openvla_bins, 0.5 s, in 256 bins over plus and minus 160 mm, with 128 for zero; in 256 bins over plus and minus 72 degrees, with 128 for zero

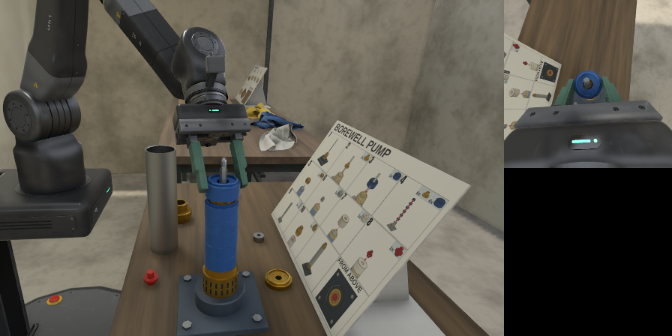R -44 20 481, 21 93 -30, -91 8 -40, 51. Base. Camera 1129, 6 -94 -33

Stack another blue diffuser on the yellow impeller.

128 137 131 128 128 128 96 128 128 128
